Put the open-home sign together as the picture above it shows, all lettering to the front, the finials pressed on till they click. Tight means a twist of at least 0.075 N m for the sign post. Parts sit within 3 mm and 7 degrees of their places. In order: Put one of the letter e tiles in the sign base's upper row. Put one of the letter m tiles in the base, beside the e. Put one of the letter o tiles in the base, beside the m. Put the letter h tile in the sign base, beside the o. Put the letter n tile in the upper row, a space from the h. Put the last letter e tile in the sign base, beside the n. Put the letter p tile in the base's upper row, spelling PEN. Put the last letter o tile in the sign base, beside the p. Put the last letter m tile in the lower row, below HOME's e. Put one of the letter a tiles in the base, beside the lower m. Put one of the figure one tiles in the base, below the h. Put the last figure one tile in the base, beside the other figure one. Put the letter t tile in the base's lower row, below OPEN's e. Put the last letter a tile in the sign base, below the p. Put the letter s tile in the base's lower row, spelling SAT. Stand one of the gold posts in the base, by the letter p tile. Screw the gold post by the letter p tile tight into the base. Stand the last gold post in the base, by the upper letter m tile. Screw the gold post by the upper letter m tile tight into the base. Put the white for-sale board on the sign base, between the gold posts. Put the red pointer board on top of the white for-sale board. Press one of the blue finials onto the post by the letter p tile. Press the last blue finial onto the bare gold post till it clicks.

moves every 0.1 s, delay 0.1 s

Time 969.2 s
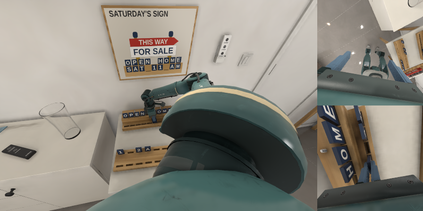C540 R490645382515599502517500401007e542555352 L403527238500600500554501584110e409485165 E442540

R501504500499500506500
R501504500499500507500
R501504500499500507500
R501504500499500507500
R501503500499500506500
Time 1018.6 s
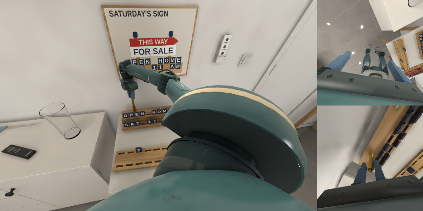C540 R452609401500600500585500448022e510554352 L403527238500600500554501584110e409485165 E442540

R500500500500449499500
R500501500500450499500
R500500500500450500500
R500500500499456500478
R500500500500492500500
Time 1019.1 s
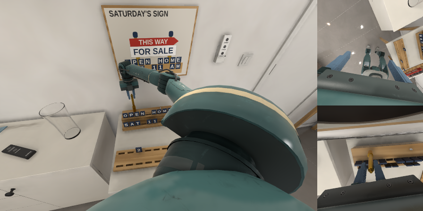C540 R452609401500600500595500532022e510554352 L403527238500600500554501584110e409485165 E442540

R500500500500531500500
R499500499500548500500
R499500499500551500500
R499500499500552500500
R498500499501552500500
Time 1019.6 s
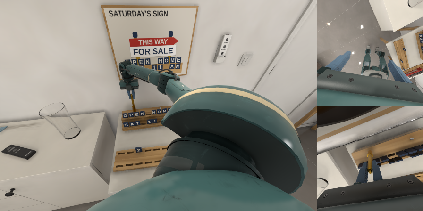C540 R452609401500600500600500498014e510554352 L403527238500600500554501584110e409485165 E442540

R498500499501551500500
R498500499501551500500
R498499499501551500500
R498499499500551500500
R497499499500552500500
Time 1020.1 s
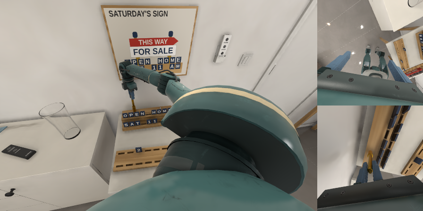C540 R452609401500600500554500416014e510555352 L403527238500600500554501584110e409485165 E442540

R497499499501545500510
R497499500501508501508
R497499500500469501500
R500500500500452499500
R501500500500449499500
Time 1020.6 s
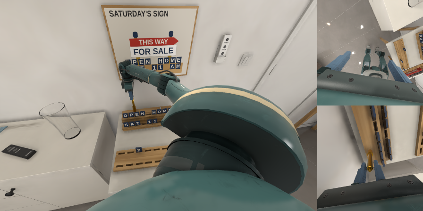C540 R452609401499600500523500403022e510555352 L403527238500600500554501584110e409485165 E442540

R501500500499449500500e500501500
R500500500499450500500
R500501500500449500500
R500500501500449500500
R500499500500449499500
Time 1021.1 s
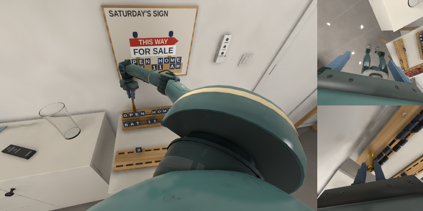C540 R452609401499600500594501465022e510554352 L403527238500600500554501584110e409485165 E442540

R500500499499449499500
R500500500499449500500
R500500500500456500478
R500500500500493500500
R500500500500531500500
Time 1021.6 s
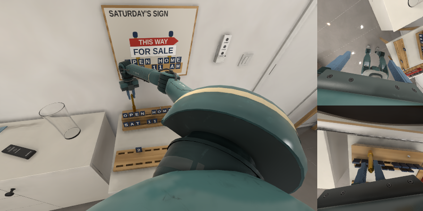C540 R452609401500600500584500555017e510553352 L403527238500600500554501584110e409485165 E442540

R499500500500548500500
R499500500501551500500
R499500500501551500500
R498500500501551500500
R498500499501551500500
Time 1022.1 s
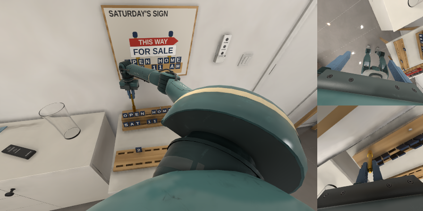C540 R452609401500600500597500478014e510554352 L403527238500600500554501584110e409485165 E442540

R498500500501551500500
R498500500501551500500
R498500500501551500500e498505498
R498500500501551500500
R498500500501547500500
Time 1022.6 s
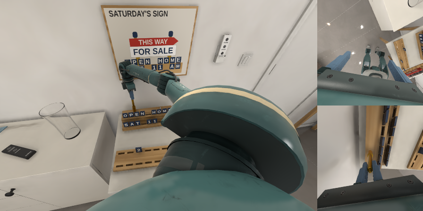C540 R452609401500600500536500407014e509555352 L403527238500600500554501584110e409485165 E442540

R498500500501529501500
hold
R498500500500501500500
hold
hold
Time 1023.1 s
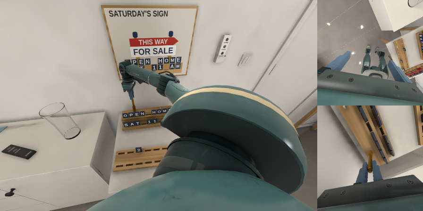C540 R452609401500600499490499400014e509556352 L403527238500600500554501584110e409485165 E442540

R500500500500500500500
hold
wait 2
R499500500500477500510
R499500500500456500508
R499500500500449500500
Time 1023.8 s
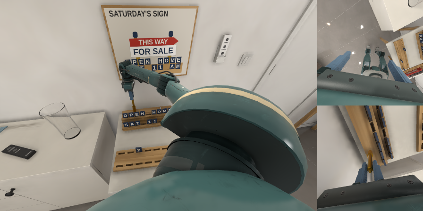C540 R452609401500600500514500401022e509556352 L403527238500600500554501584110e409485165 E442540

R501500500500449500500
R501500500499449500500
R501500500499449500500
R500500500500449500500
R500500500500449500500
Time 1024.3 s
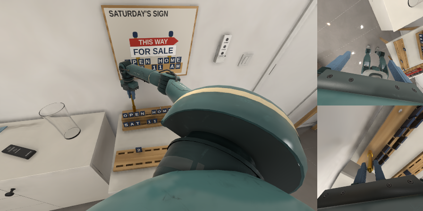C540 R452609401500600500590500456022e510554352 L403527238500600500554501584110e409485165 E442540

R500499500500449500500
R501500501500449499500
R500500500499449499500
R500500499499456500478
R500500500500493500500
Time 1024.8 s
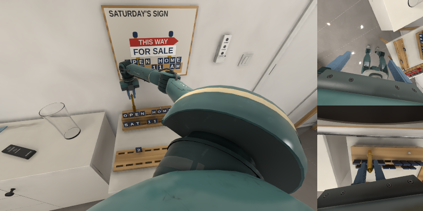C540 R452609401500600500591500542022e510553353 L403527238500600500554501584110e409485165 E442540

R501500501500531500500
R500500501501548500500
R500500500501552500500
R501500500501551500500
R501500501500551500500
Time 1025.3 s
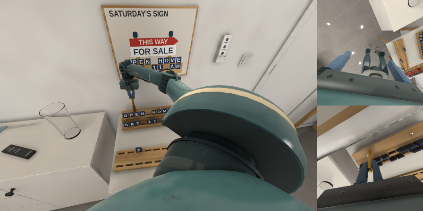C540 R452609401499600500599501487014e511553353 L403527238500600500554501584110e409485165 E442540

R501500501500551500500
R501500500501551500500e499505500
R501500500501551500500
R501500500501551500500
R501500500500551500500
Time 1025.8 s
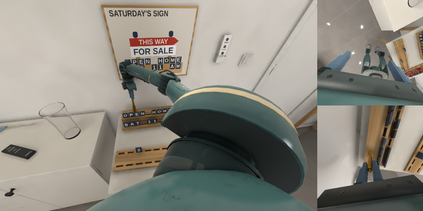C540 R452609401499600500545500411014e511555352 L403527238500600500554501584110e409485165 E442540

R501500500500544500510
R501500500500508500508
R501500500500469500500
R500499500500452500500
R499500500500449500500
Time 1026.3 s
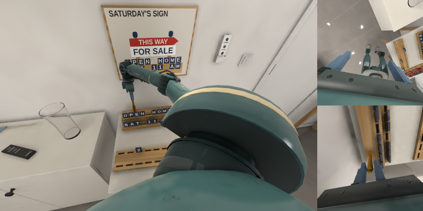C540 R452609401500600500532500405022e510555352 L403527238500600500554501584110e409485165 E442540

R500500500500449500500
R500500500500449499500
R500500500500449499500
R499500500499449500500
R500500500499449500500
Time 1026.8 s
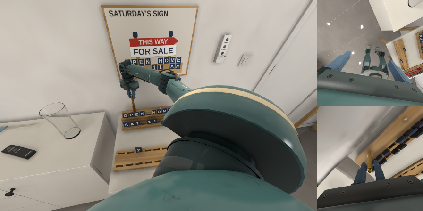C540 R452609401500600500597500474022e511554352 L403527238500600500554501584110e409485165 E442540

R500500500500449500500
R500500500500449500500
R500500500499456500478
R500500500500492500500
R500500500500531500500
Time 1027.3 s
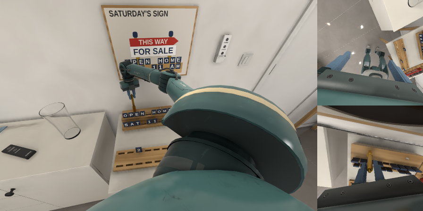C540 R452609401499600500583501555016e511553353 L403527238500600500554501584110e409485165 E442540

R501500500500548500500
R501500500500551499500
R501500500500551500500e499505499
R501500500501552500500
R500500500501551499500
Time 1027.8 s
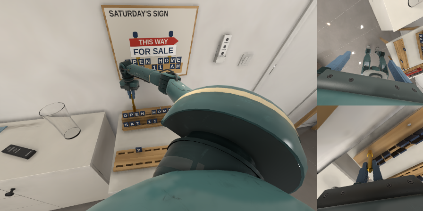C540 R452609401499600500595501468014e511554352 L403527238500600500554501584110e409485165 E442540

R501500500500551500500
R501500500501551500500
R501499500501551499500
R501499500500551500500
R501499500500544500510
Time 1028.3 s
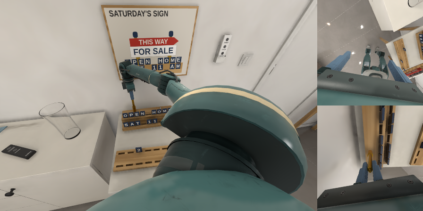C540 R452609401499600500526500404014e510555352 L403527238500600500554501584110e409485165 E442540

R501499500500508500508
R501499500500469500500
R499500500500452500500
R499500500500448500500
R500500500500449500500
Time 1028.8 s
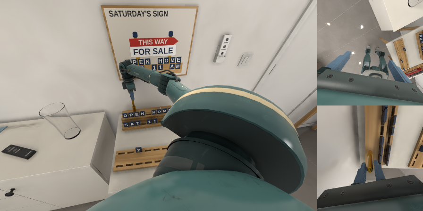C540 R452609401500600500550500413022e510555352 L403527238500600500554501584110e409485165 E442540

R500500500500449500500
R500500500500449499500
R500500500499449499500
R500500500499449500500
R499500500500449500500
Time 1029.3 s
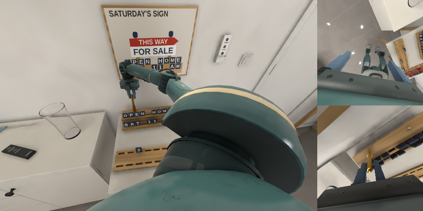C540 R452609401500600500600500494022e511553353 L403527238500600500554501584110e409485165 E442540

R500500500500449500500
R500500500499456500478
R500500500500493500500
R500500499500531500500
R501500500500548500500
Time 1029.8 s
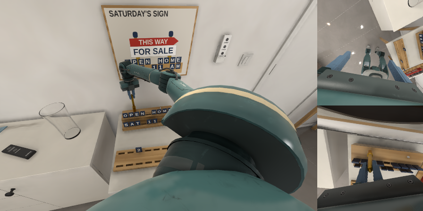C540 R452609401499600500590501544015e511553353 L403527238500600500554501584110e409485165 E442540

R501500500500551500500e499505499
R500500500501551500500
R500500500501552500500
R501500500500551500500
R501500500500551500500
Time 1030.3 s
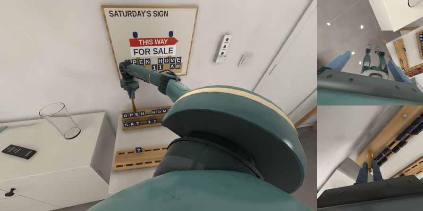C540 R452609401499600500591500459014e511554352 L403527238500600500554501584110e409485165 E442540

R501500500501551500500
R501500500501551500500
R501500500500551500500
R501499500500547500500
R501499500501529500500
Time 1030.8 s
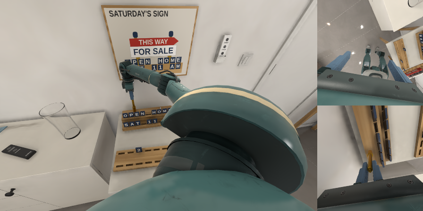C540 R452609401499600500508500400014e510555352 L403527238500600500554501584110e409485165 E442540

R501499500500510500500
hold
hold
R501499500500478500510
R501499500500456500508
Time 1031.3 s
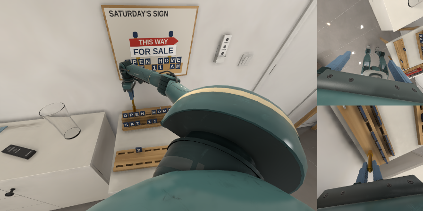C540 R452609401499600499495499400015e510555352 L403527238500600500554501584110e409485165 E442540

R500500500500449500500
R499500500500448500500
R499500500500448499500
R500500500500449499500
R500500500499449500500
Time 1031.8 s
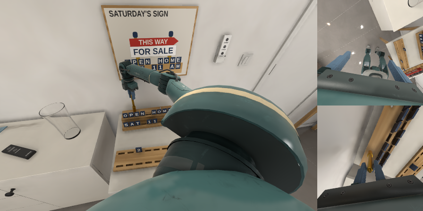C540 R452609401500600500580500440022e511554352 L403527238500600500554501584110e409485165 E442540

R500500500499449500500
R500500500500449500500
R500500500500449500500
R500500500499449500500
R500500500499456500478
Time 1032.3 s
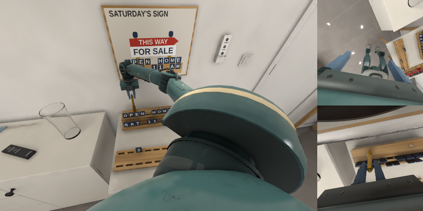C540 R452609401500600500597500524022e511553353 L403527238500600500554501584110e409485165 E442540

R500500500500492500500
R500500500501531500500
R501500500501549500500e499506500
R501500500500552500500
R500500500500551500500
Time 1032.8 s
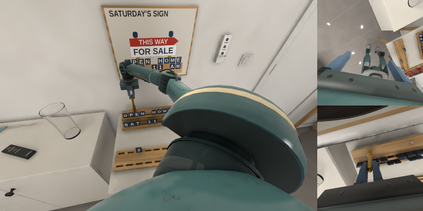C540 R452609401499600500600501507014e511554352 L403527238500600500554501584110e409485165 E442540

R500500500500551500500
R501500500501551500500
R501500500501551500500
R501499500500551500500
R501499500500552500500
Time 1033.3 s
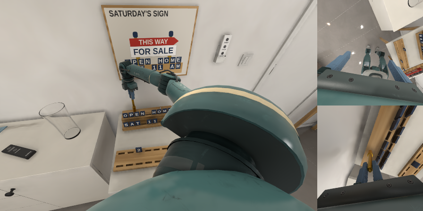C540 R452609401499600500562500421014e511555352 L403527238500600500554501584110e409485165 E442540

R501499500501551500500
R501499500501544500510
R501499500500508500508
R501499500500469500500
R500500501500452500500
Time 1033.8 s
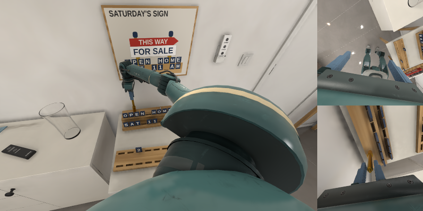C540 R452609401499600499514499401022e510555352 L403527238500600500554501584110e409485165 E442540

R499501500500449500500
R499500500500449500500
R500499500500449500500
R500500500500449499500
R500500500500448499500
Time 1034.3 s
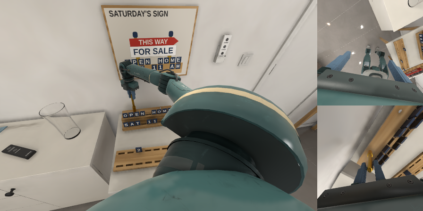C540 R452609401500600500590500456022e511554352 L403527238500600500554501584110e409485165 E442540

R500500500499448500500
R500500500499449500500
R500500500500449500500
R500500500500456500478
R500500500500493500500
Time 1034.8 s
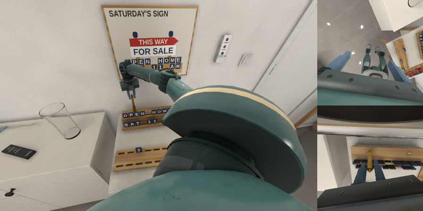C540 R452609401500600500591500542022e511553353 L403527238500600500554501584110e409485165 E442540

R500500500500531500500
R501500500500548500500
R501500500500552500500
R500500500500551500500
R500500500500551500500e497505499
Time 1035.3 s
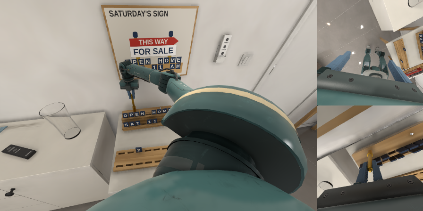C540 R452609401499600500600501498014e511553353 L403527238500600500554501584110e409485165 E442540

R501500500501551500500
R501500500501551500500
R501500500500551500500
R501500500501552500500
R501500500501552500500
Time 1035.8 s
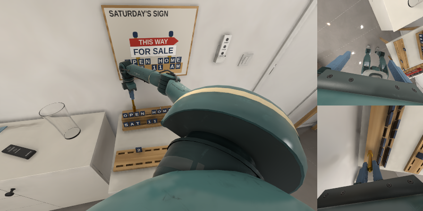C540 R452609401499600500545500411014e510555352 L403527238500600500554501584110e409485165 E442540

R501499500500544500510
R501499500500507500508
R501500500500469500500
R500500500500452500500
R499500500500449500500
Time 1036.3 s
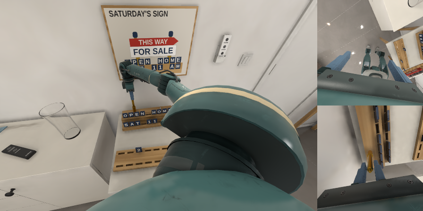C540 R452609401500600499532500405022e510555352 L403527238500600500554501584110e409485165 E442540

R499500500500449500500
R500500500500448500500
R500500500500448500500
R500500500500449500500
R500500500500449499500
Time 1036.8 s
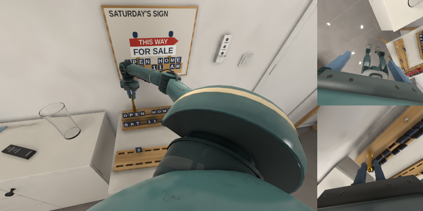C540 R452609401499600500597501475022e511554353 L403527238500600500554501584110e409485165 E442540

R500500500499449499500
R500500500499449500500
R500500500500456500478
R500500500500492500500
R500500500500531500500
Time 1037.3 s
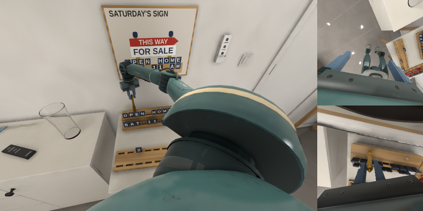C540 R452609401500600500583500556018e511553353 L403527238500600500554501584110e409485165 E442540

R500500501500549500500
R500500501500552500500
R501500500501552500500e499506500
R501500501501551500500
R501499501501551500500
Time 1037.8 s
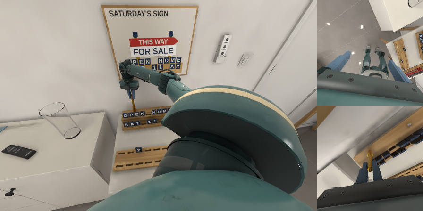C540 R452609401499600500595500469014e511554352 L403527238500600500554501584110e409485165 E442540

R501499501501552500500
R501499501501551500500
R501499500501551500500
R501499500501551500500
R501499500500548500500
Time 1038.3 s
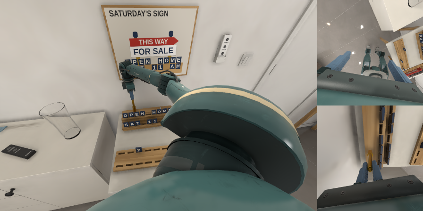C540 R452609401499600500536500407014e510555352 L403527238500600500554501584110e409485165 E442540

R501499500500529500500
R501499500500510499500
hold
hold
R501499500500478500510
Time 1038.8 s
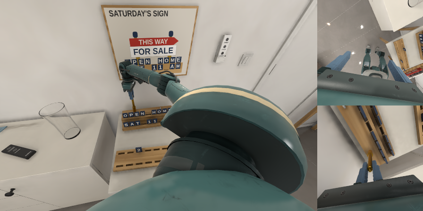C540 R452609401499600499490499400014e510555352 L403527238500600500554501584110e409485165 E442540

R501499500500456500508
R501499500500449499500
R500500499500449499500
R500501500500449500500
R500500500500448500500
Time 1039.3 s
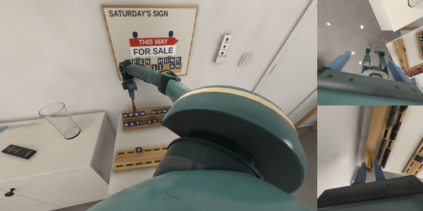C540 R452609401500600500566500425022e511554352 L403527238500600500554501584110e409485165 E442540

R500500500499449500500
R499500500499449500500
R499500500500449499500
R500500500500449500500
R500500499499449500500
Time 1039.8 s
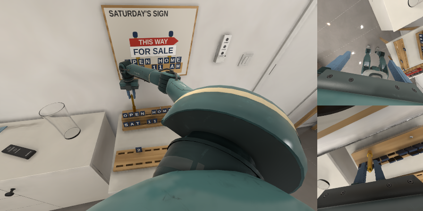C540 R452609401500600500599500514022e511553353 L403527238500600500554501584110e409485165 E442540

R500500500500456500478
R500500500500492500500
R501500500500531500500
R501500500500549500500
R500500500500552500500
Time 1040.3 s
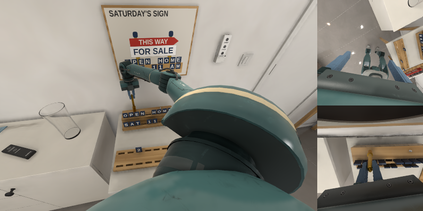C540 R452609401499600500596501527014e511553353 L403527238500600500554501584110e409485165 E442540

R500500500500551500500
R501500500501551500500
R501500500501551500500e499505500
R501500500500551500500
R501499500500551500500
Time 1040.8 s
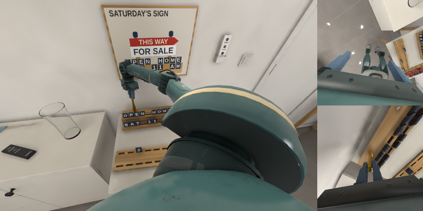C540 R452609401499600500576500435014e511554352 L403527238500600500554501584110e409485165 E442540

R501499500501551500500
R501499500501552500500
R501499500500544500510
R501499500500508500508
R500500500500469500500
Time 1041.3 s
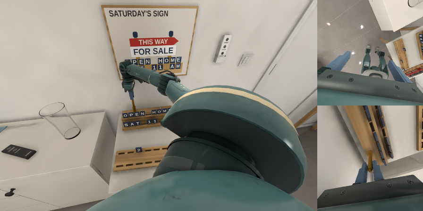C540 R452609401499600499501499400022e510555352 L403527238500600500554501584110e409485165 E442540

R499500500500452500500
R499500500500449500500
R500500500500448500500
R500500500500449500500
R500500500500449500500
